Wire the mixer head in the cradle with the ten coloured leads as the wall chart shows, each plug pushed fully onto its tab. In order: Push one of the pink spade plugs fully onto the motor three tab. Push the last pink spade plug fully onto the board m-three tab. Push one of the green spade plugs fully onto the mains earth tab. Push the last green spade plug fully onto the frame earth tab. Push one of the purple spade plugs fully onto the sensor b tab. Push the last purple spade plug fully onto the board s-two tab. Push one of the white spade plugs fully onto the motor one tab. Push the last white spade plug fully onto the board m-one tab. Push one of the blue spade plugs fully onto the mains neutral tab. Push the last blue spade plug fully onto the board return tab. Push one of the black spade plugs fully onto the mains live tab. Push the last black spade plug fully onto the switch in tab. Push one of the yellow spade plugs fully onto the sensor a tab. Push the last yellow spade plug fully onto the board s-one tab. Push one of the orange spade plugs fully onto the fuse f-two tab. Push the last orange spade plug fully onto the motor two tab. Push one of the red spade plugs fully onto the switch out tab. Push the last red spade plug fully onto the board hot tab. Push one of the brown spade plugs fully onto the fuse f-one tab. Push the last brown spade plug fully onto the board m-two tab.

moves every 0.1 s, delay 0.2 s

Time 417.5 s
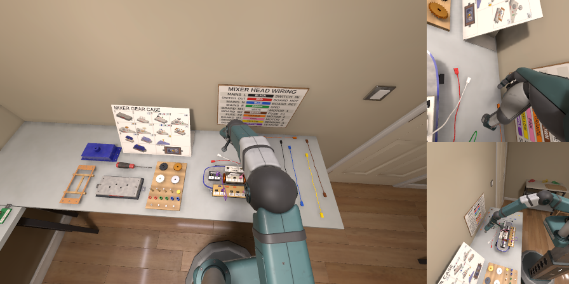C558 R525693370532595495450521584042t515508619i515587622m506544574e532588277 E582558

R496524499502527515500t501513493i501490491
R496525498502527516500t501510497i501490497
R496525497503526516500t501513499i501490499
R496525497503525516500t501507500i502488500
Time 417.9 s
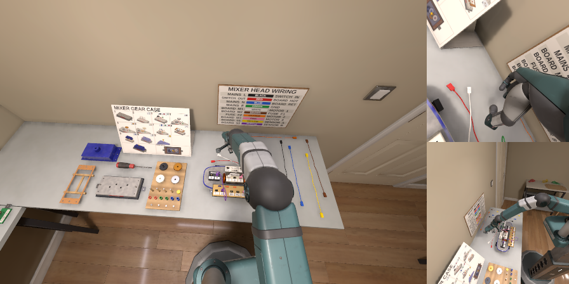C558 R523704369507599490484511598021t516523607i516573608m506544574e533593278 E582558

R496522498502523515500t501504500i502489500
R497520497502520513500t501502500i501495500
R498516498502517511500t500504500i500496500
R498514498502514509500t499498498i500496498
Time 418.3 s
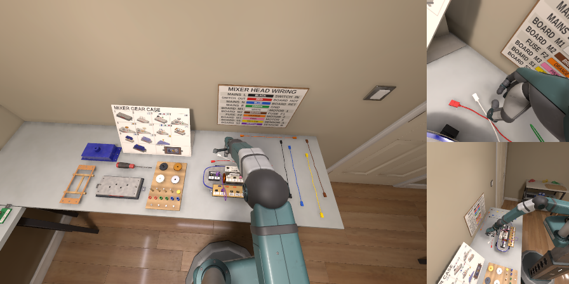C558 R520713368485599494513508599007t518530607i518561608m506544574e533597279 E582558

R498510499501510507500t500507495i502487494m500500498
R499507499501506505500t500502500i500499500m500500501
R500503499500503502500t500502501i499503502m500500501
Rt500499502
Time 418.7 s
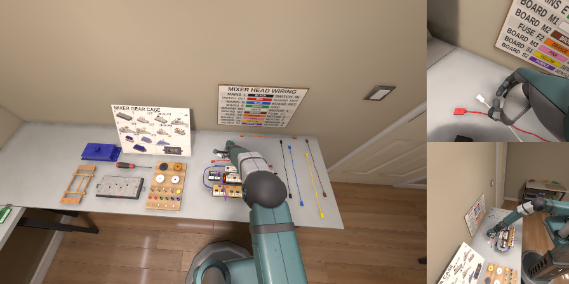C558 R519718368472596500530509595000t517534604i519553605m506544573e533601280 E582558

R500500500500500500500
hold
hold
R499506501
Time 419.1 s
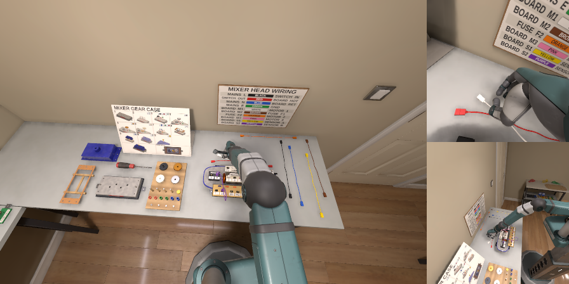C558 R519719368471596500531509595002t517534606i518559608m506544575e533602280 E582558

R497513501
R496520502
R496523502500499500500
R497523501
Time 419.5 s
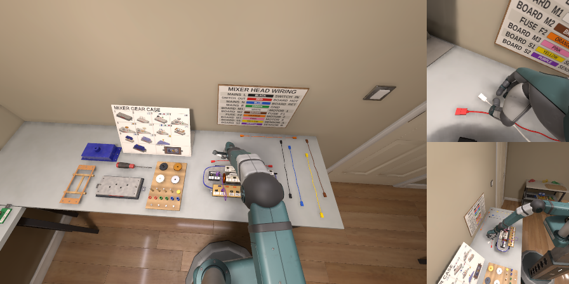C558 R518723368471596500531509595002t517534606i518559608m506544575e533604280 E582558

R498520500
R499515500
R500510500
R499505501
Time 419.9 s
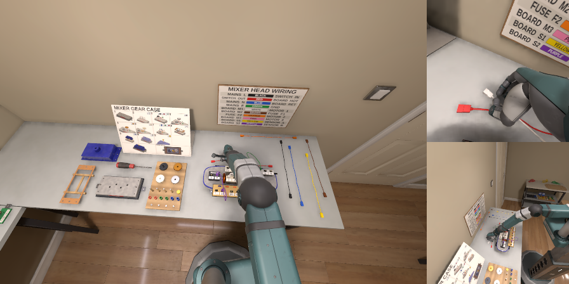C558 R517732369471596500530509595002t517534606i518559608m506544575e532614281 E582558

R497502501
R496501501
R496501502
Ri500502501
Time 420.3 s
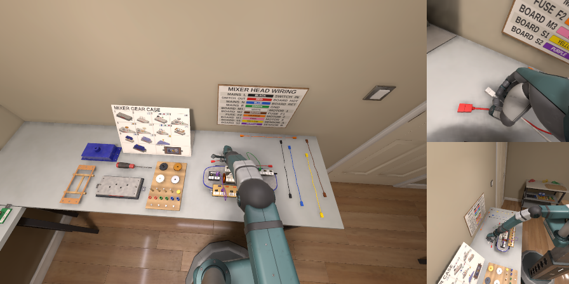C558 R516733370471596500530509595002t517534606i518558607m506544575e532617281 E582558

hold
R501501499
R502501498t500505500i500496501
hold
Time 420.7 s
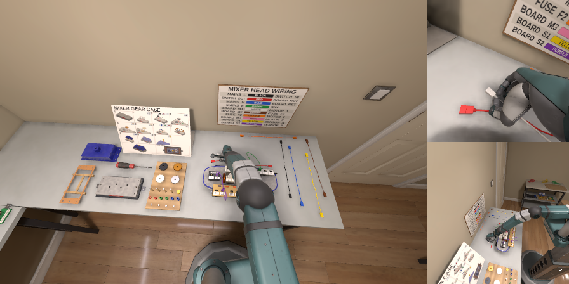C558 R516734370471596500530509595002t517534606i519558607m506544575e531618281 E582558

R501501498500500500500
Rt500502500i500495500
R500501499
Rt500503500i501495499
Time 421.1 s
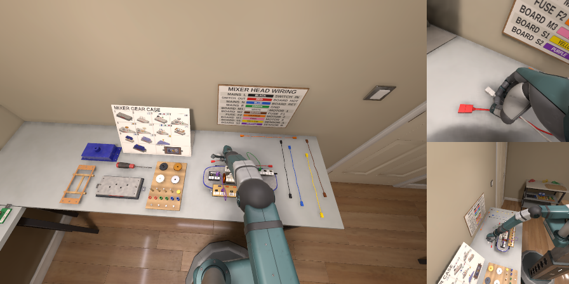C558 R516733370471596500530509595000t517539606i519555608m506544574e532617281 E582558

Rt500504500i501495499
hold
Rt501510494i502490494m500500498
Rt503520485i504481484m500500497
Rt505527477i507475476m500500497
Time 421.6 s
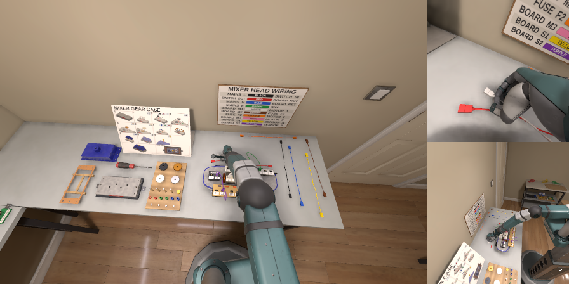C558 R516733370471596501530509595000t518539608i519552609m506544574e532617281 E582558

Ri507476478m500500497
Ri506476478m500500497
Rm500500497
Rm500500497
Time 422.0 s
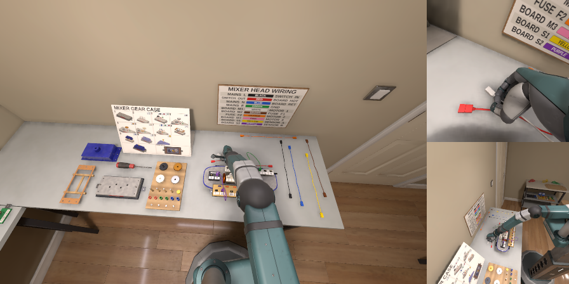C558 R516734370471596500530509595000t518541606i519551608m507544571e532617281 E582558

Rm500500497
R500500500m500500497
R500494500m500500497
R500486500m500500497
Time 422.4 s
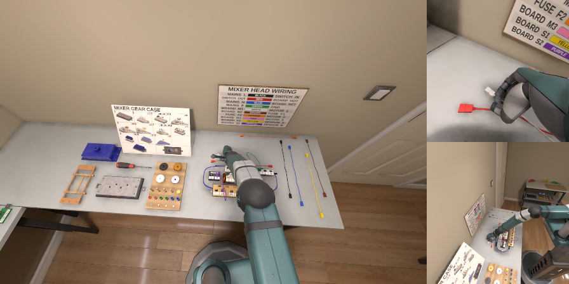C558 R516734370471596500530509595000t518541606i519551608m507544567e532617281 E582558

R501478499t504525481i506477480
R502475498t504521484i505480483m500501497
R503475498t503518488i504483487
R504476498t502515491i503486490m500501498
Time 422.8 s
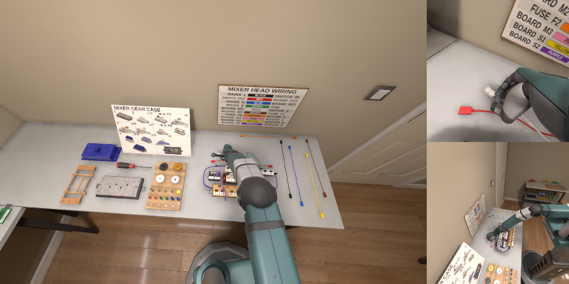C558 R516728369471596500530509595000t518541606i519551608m507544564e532612281 E582558

R504479498500501500500t502513492i503487491m500501499
R503483498t502514491
R502487498m500500501
R502491499
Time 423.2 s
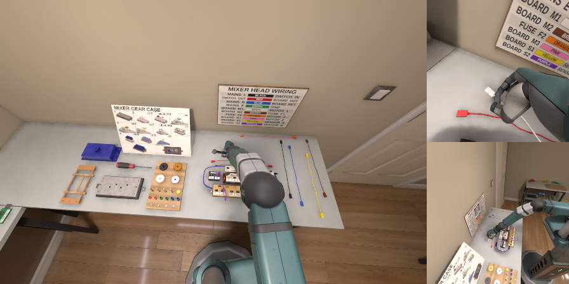C558 R518718368471596501531508595000t518540607i519551609m507545561e533600280 E582558

R501495499
hold
hold
R500500500
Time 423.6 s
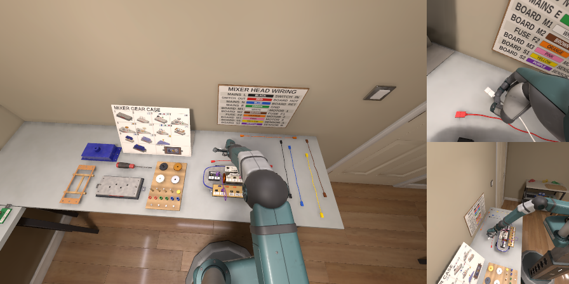C558 R519714368471596501531508595000t518540607i519551609m507545562e533598279 E582558

hold
hold
hold
hold
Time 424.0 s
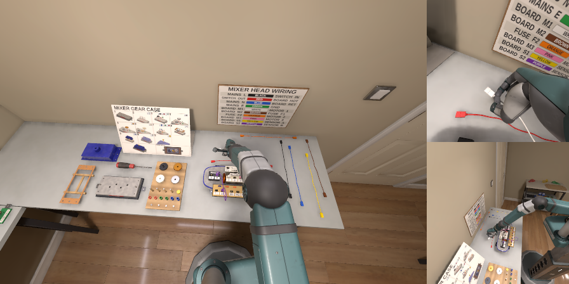C558 R519714368471596501531508595000t518540607i519551609m507545562e533598279 E582558

hold
R498508501
R496517502
R495526503500499500500
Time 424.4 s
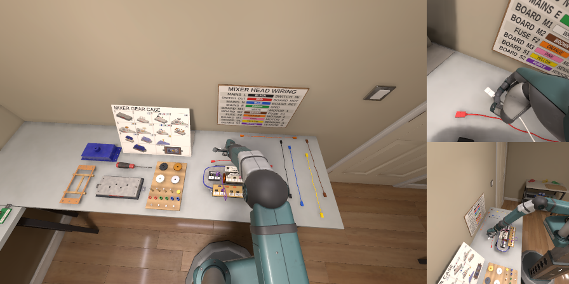C558 R519714368471596501531509595000t518540607i519551609m507545562e533598279 E582558

R494531503
R496531501
R498526501t502516490i503485489
R500519500t502514491i503486490
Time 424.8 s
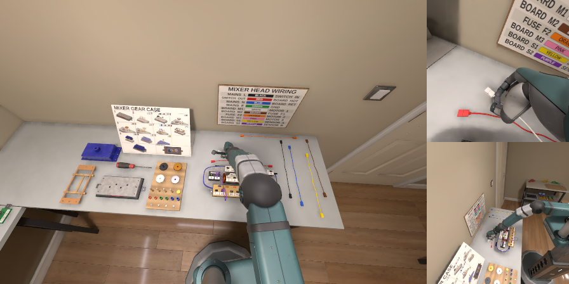C558 R517724369471596500530509595000t518540607i519551609m507545562e532608280 E582558

R500513500i503487490
R500506500t501509493i502492493m500499503
Rt500500497i500502497m500498507
Rt500494499i499509499m500499510
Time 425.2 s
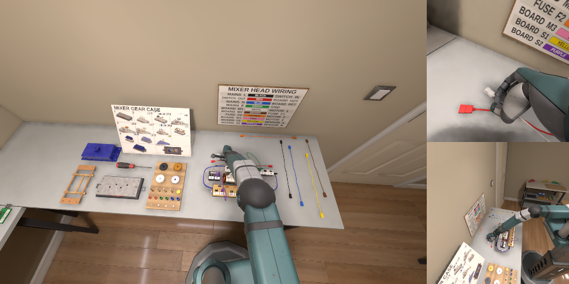C558 R516733370471596500530509595000t518540607i519551609m507545562e532617281 E582558

Rt500493500i499510500m500500505
R499500500t500492501i499510501m500500502
R498500501t500496501i499507502m499500502
Rt500499501i499505502m499500503
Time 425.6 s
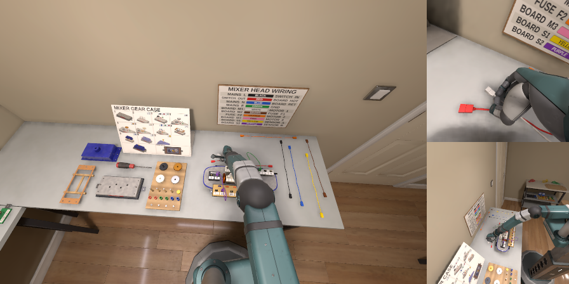C558 R516734370471596500530509595000t518536606i519558606m507544571e532618281 E582558

Rm500500503
Rt500505500i500498502m500500502
Ri500496501
hold
